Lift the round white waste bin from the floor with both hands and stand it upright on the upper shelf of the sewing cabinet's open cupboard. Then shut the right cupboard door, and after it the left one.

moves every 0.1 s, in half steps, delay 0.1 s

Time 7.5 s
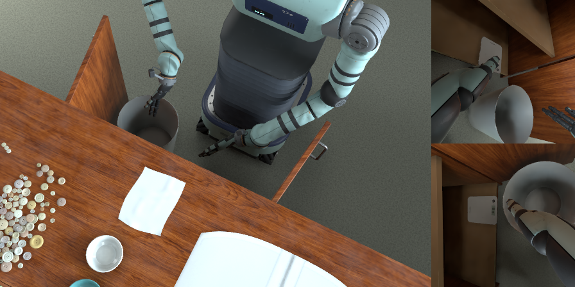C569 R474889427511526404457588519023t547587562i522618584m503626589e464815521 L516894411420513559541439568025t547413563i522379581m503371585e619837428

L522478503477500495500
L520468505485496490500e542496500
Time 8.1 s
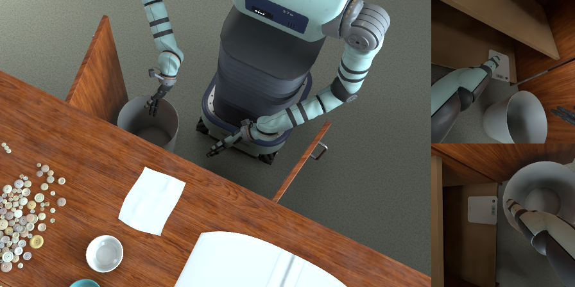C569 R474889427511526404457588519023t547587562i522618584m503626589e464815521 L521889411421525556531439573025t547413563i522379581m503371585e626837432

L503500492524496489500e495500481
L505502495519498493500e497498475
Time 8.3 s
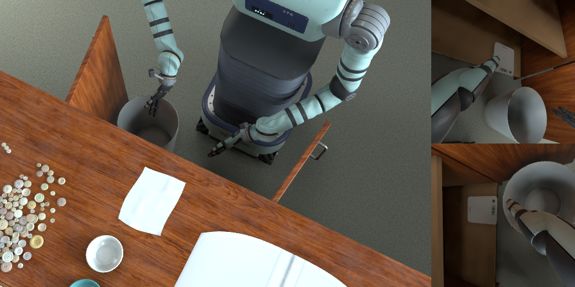C569 R474889427511526404457588519023t547587562i522618584m503626589e464815521 L521889410421524556526430567025t547413563i522379581m503371585e625837431

L504502499511500495500
hold
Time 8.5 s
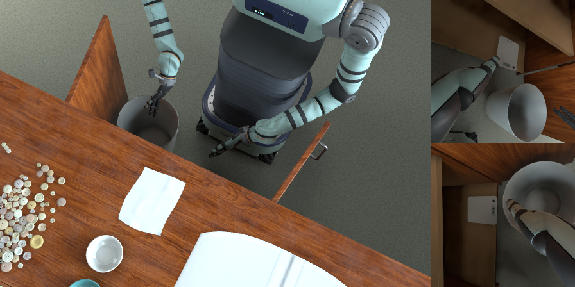C569 R474889427511526404457588519023t547587562i522618584m503626589e464815521 L522889409421522557524425562025t547413563i522379581m503371585e625837429

hold
L500496500
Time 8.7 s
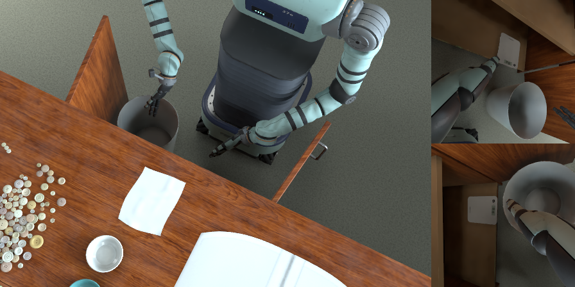C569 R474889427511526404457588519023t547587562i522618584m503626589e464815521 L522889409421522558524425562025t547413563i522379581m503371585e625837429

R502498500 L500498500
R502508502e491508493 L502508502e500512498
R503526505502500500500e478518485 L503526505502500498500e503530496
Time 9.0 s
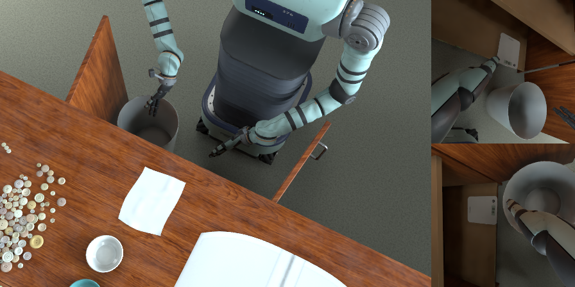C569 R474890427511526404457588519023t547587562i522618584m503626589e464816520 L522890409421522557524425562025t547413563i522379581m503371585e625838429

R502540502e472532480 L504542503e505548497
R500548500e474540480 L502550500e503554496
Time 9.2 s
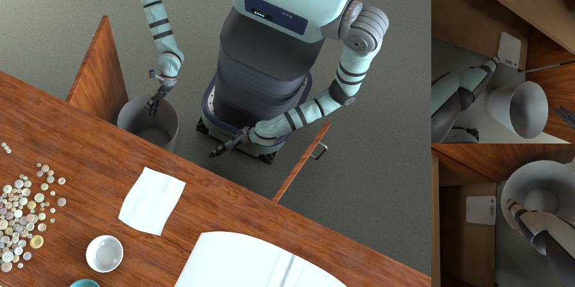C569 R475894428511527404457588520023t547587562i522618584m503626589e461819518 L522894410421522558523424561025t547413563i522379581m503371585e625842429

R502552502500500498500e478544481 L502552502e503554496
R502542500e480540485 L502542502e502552498
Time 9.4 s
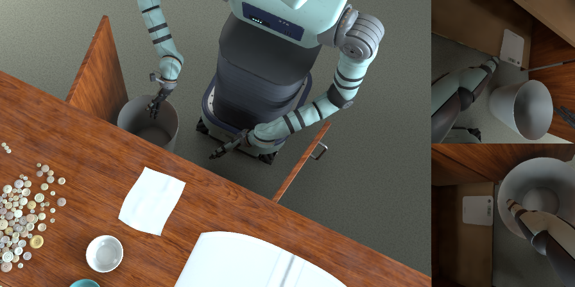C569 R475901428511527404457588520023t547587562i522618584m503626589e459824516 L522901410421522558523424561025t547413563i522379581m503371585e625849428

R502536502e482540487 L502536500e504552499
R500534500e481540489 L500534500e504552499
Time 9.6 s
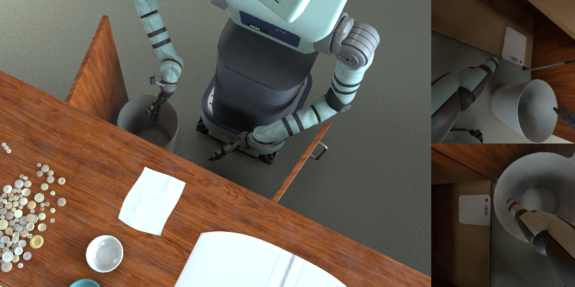C569 R475906428512528405458588520023t547587562i522618584m503626589e457828515 L522905410421522558523424561025t547413563i522379581m503371585e626854428

R500534498e483542490 L500534500e504554501
R500530498e481540489 L500532498e504554503
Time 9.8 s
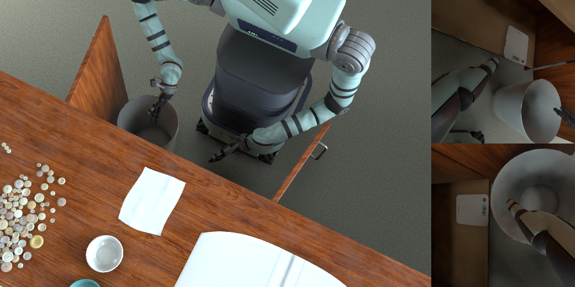C569 R475910428512528405458588520023t547587562i522618584m503626589e455833514 L522910410421522558523424561025t547413563i522379581m503371585e626860429

R500522498498500502500e479536491 L500524498e503554505
R499508496e479524491 L498508498498498502500e503540505
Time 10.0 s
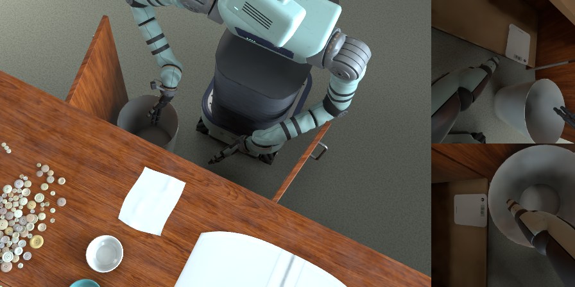C569 R475914428512528405458588520023t547587562i522618584m503626589e452837513 L522914410421522558523424561025t547413563i522379581m503371585e627866429

R499496496498500502500e489508494 L498496498e502516500
Re498500498 L500492498500500502500e499500496
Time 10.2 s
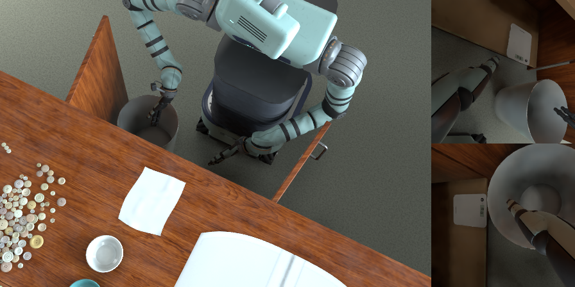C569 R474914427511527404457588520023t547587562i522618584m503626589e451838512 L522914409421523557523425562025t547413563i522379581m503371585e627869430

hold
hold
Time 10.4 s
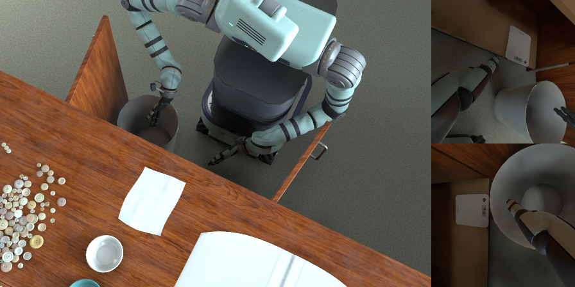C569 R474913427511526404457588519023t547587562i522618584m503626589e451838513 L522913409421522557524425562025t547413563i522379581m503371585e627868430

hold
R516528488500490500500
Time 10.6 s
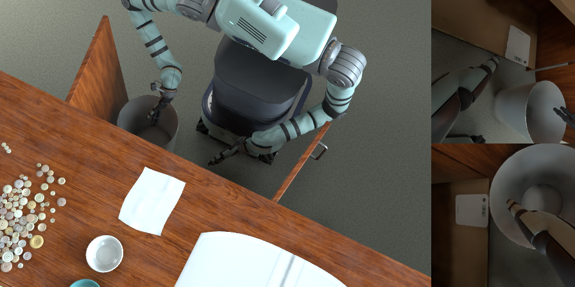C569 R474914427511526404457588519023t547587562i522618584m503626589e451838513 L522914409421522557524425562025t547413563i522379581m503371585e627868430

R532560474502480498500
R539576467505474497500
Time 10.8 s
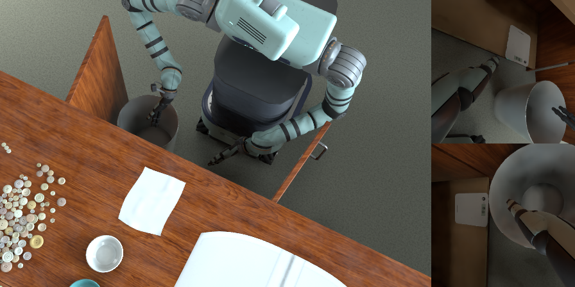C569 R477918425516526405456588517023t547587562i522618584m503626589e453842509 L522914409421522557524425562025t547413563i522379581m503371585e627868430

R541578465505472497500
R537558469504476499500
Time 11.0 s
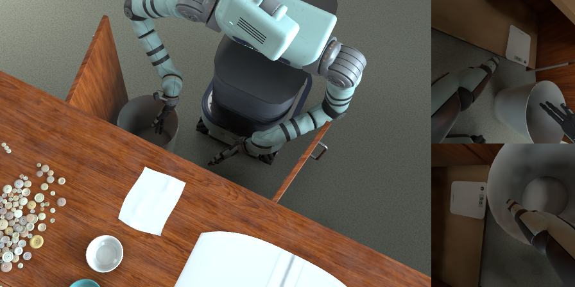C569 R482927421526527407456589513023t547587562i522618584m503626589e455848502 L522914409421522557524425562025t547413563i522379581m503371585e627868430

R530534476504480501500
R529514480500488500500
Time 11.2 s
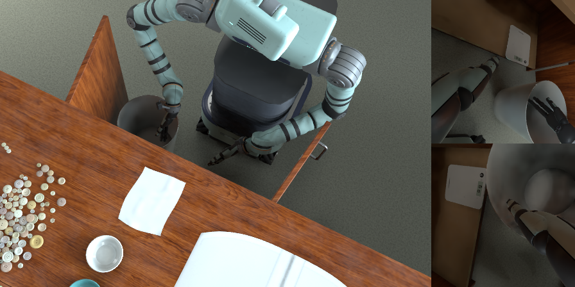C569 R485932418533527410456589511023t547587562i522618584m503626589e455849500 L522914409421522557524425562025t547413563i522379581m503371585e627868430

R533502478494496499500
R542498474490500499500m500502497
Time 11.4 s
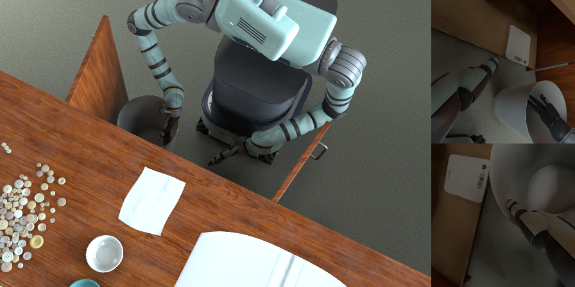C569 R489934416537527411455589508023t547587562i522618584m504627588e457852496 L522914409421522557524425562025t547413563i522379581m503371585e627868430

R549496470486500498500
R557496466484498498500m499502497
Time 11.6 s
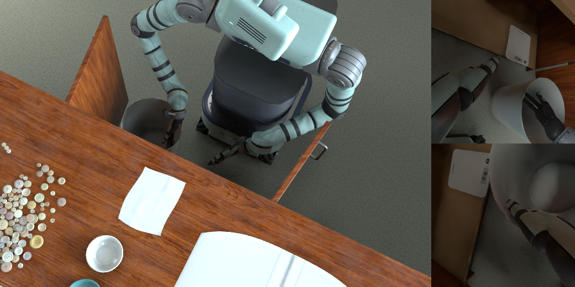C569 R494934412537523410455589504023t547587562i522618584m504627588e462856496 L522914409421522557524425562025t547413563i522379581m503371585e627868430

R562496462482498498500m499502496
R557496466482500496500m499502496
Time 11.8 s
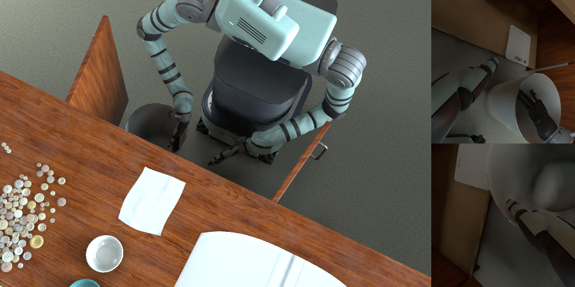C569 R500934408538517409456590498023t547587562i522618584m504628588e468860495 L522914409421522557524425562025t547413563i522379581m503371585e627868430

R548496472486500496500m499502496
R539496479490498497500m499502496
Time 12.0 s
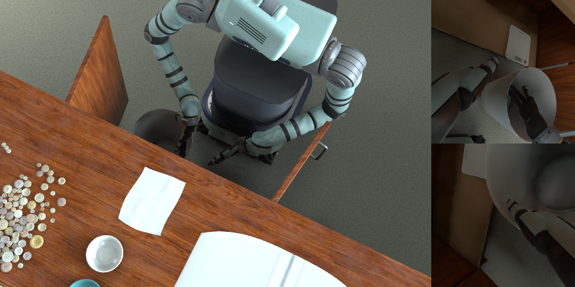C569 R505934405539512408457590493024t547587562i522618584m504628587e471861495 L522914409421522557524425562025t547413563i522379581m503371585e627868430

R526492487492498497500m499502496
R506472499m499502496
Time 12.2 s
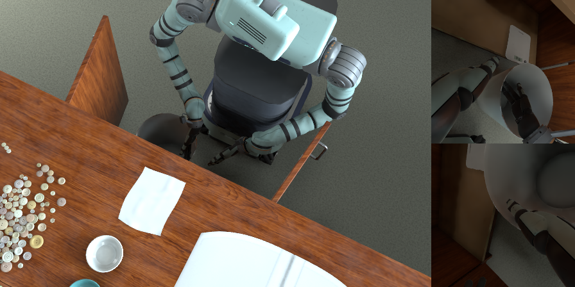C569 R510933402540507408459590489024t547587562i522618584m504629586e476863493 L522914409421522557524425562025t547413563i522379581m503371585e627868430

R490446511m499502495
R479422517m500502496
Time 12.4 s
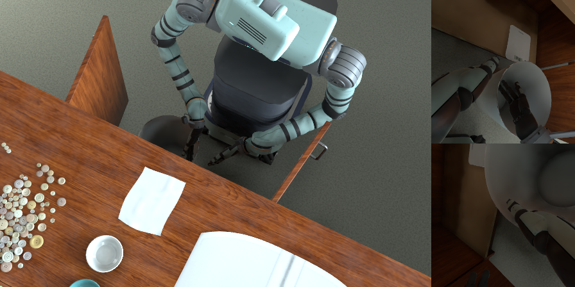C569 R510929403540506408459590488024t547587562i522618584m503629586e472861496 L522914409421522557524425562025t547413563i522379581m503371585e627868430

R474412525498502498500m501502498
R468444540498510488500
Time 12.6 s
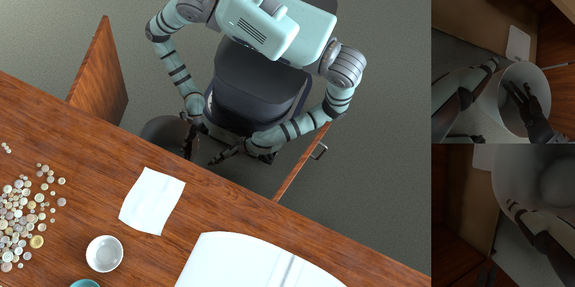C569 R507921405539506408459590489024t547587562i522618584m503629586e465857499 L522914409421522557524425562025t547413563i522379581m503371585e627868430

R462482555497518477500m500502497
R452496568495524477500
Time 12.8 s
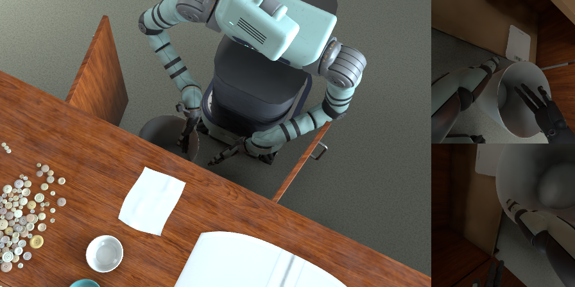C569 R503916410535504406464593490025t547587562i522618584m504630585e465854506 L522914409421522557524425562025t547413563i522379581m503371585e627868430

R445494577495526481500m500499500
R440490583495526489500m500498502
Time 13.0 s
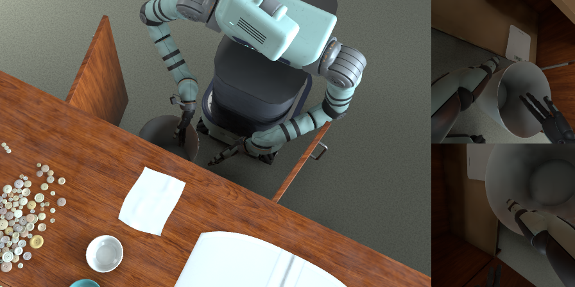C569 R497916418526500403471595492025t547587562i522618584m503630584e468850516 L522914409421522557524425562025t547413563i522379581m503371585e627868430

R438488580498524500500
R434490580496522512500
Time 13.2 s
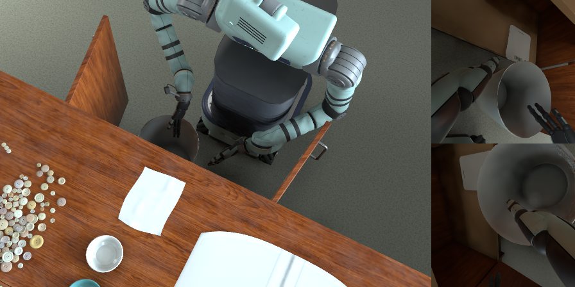C569 R490915427517498402473596494024t547587562i522618584m504629585e471846524 L522914409421522557524425562025t547413563i522379581m503371585e627868430

R433494577495520520500
R433500576494518527500
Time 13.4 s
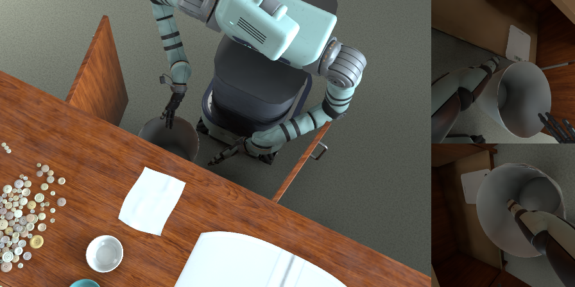C569 R482914435510498400468595495024t547587562i522619584m504629586e473841530 L522914409421522557524425562025t547413563i522379581m503371585e627868430

R436506572494514531500
R450508558494510529500
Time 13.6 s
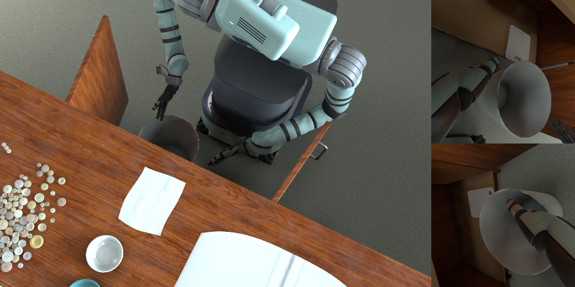C569 R477915441505498400460592496024t547587562i522619584m504628586e473840532 L522914409421522557524425562025t547413563i522379581m503371585e627868430

R464508541495508523500
R481504522496504514500
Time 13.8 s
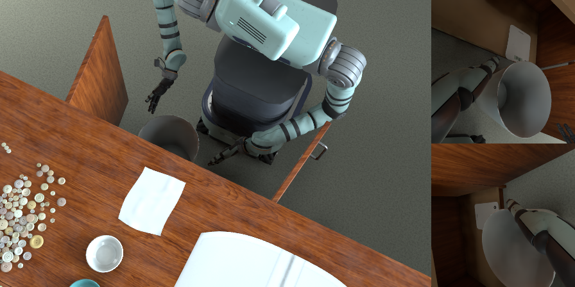C569 R470916449502495400448586495024t547587562i522619584m504628586e474839533 L522914409421522557524425562025t547413563i522379581m503371585e627868430

hold
hold
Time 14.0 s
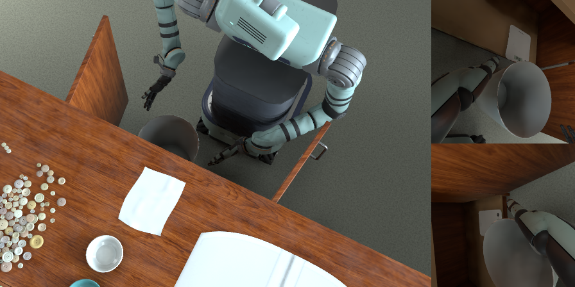C569 R468917451501494400445584494024t547587562i522619584m504628586e474839533 L522914409421522557524425562025t547413563i522379581m503371585e627868430

hold
R500516502497494504500 L488518502506498503500
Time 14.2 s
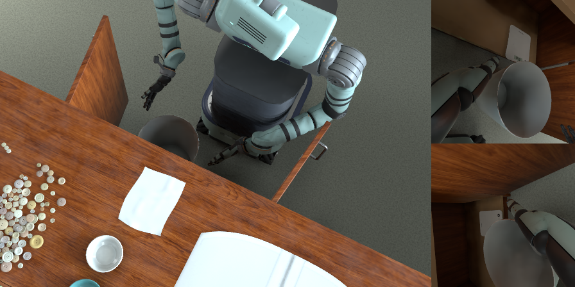C569 R468917451501494400445584495024t547587562i522619584m504628586e474839533 L522914409421522557524425562025t547413563i522379581m503371585e627868430

R499534506497488506500 L471538506511496506500
R495548509497486508500 L462552511515494508500
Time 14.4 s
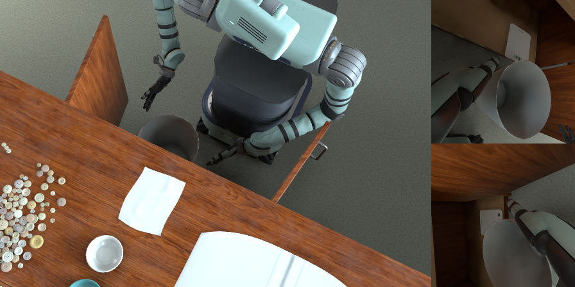C569 R468920451506493400444582491024t547587562i522619584m504628586e473842530 L518918410420518557525423559025t547413563i522379581m503371585e624869428

R492554511495484507500 L460560515519492511500e453506445
R501556504495482507500 L458564510519492509500e442502435
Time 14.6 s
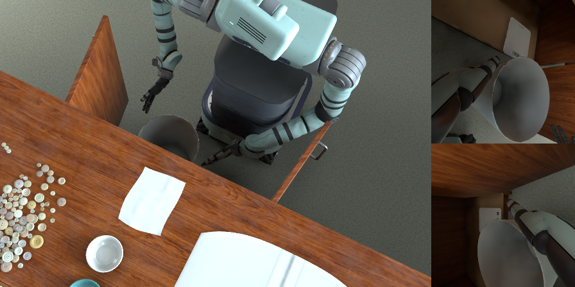C569 R467927452512491401442580485024t547587562i522619584m504628586e472846525 L513925411418510556527420553025t547413563i522379581m503371585e619870422

R511552493495484507500 L458562496517492506500e420500463
R518540486497488506500 L461548487515492506500e416500492
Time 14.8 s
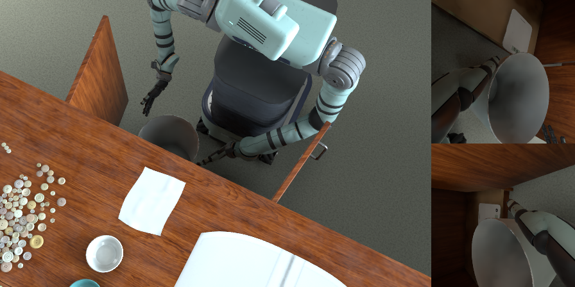C569 R468933452518488402441578480024t547587562i522619584m504628586e473851519 L509932411416504554528417548025t547413563i522379581m503371585e610870418

R520526485499492504500 L466530483511494506500
R518516486499496504500 L474516482508496503500
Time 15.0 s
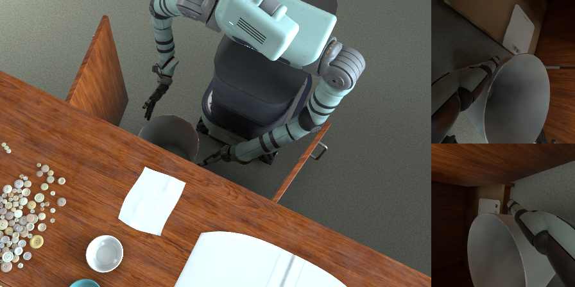C569 R471936450522488403441577477024t547587562i522619584m504628586e475854515 L505935409415499552529415545025t547413563i522379581m503371585e602870418

R514508488500498502500 L480508487504496501500
R514502486 L484502502502498500500
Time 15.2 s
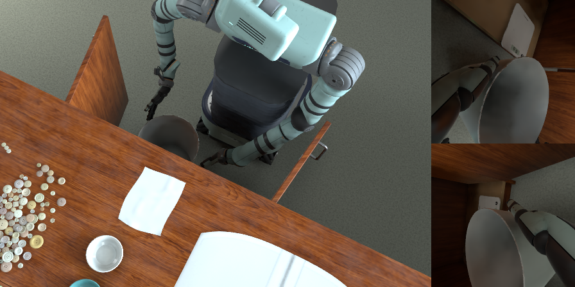C569 R472938449523488403440577476024t547587562i522619584m504628586e476856513 L502937407414497551529415544025t547413563i522379581m503371585e597869418

R517500482 L486498514
R517498482 L485496520m500501501
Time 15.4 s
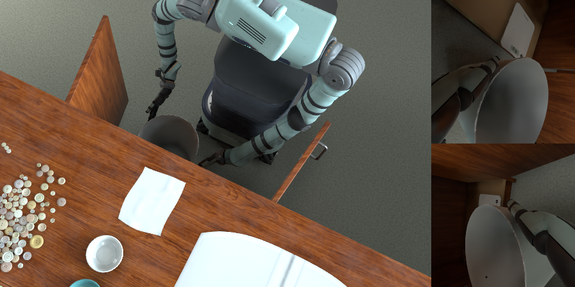C569 R474938447523488403440577476025t547587562i522619584m505630584e477857513 L501937408414497551529415543026t547413563i522379581m504370583e595869418

R515496482 L485496522m499503504
R512496486m497498503 L490496517i500502502
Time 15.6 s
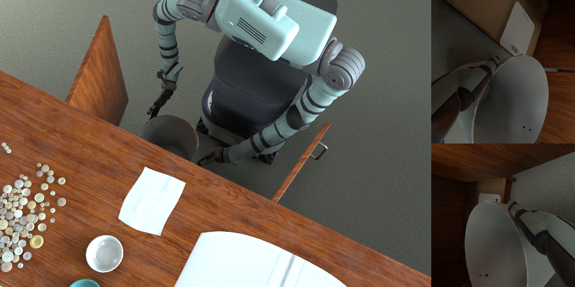C569 R475938446522489403439576478027t547587562i523620582m507633580e477857513 L499937410413498550528415545028t547413563i524378580m507367579e594868419

R508496489m496497504 Li499502502m496506509
Ri498500499 Li498502502
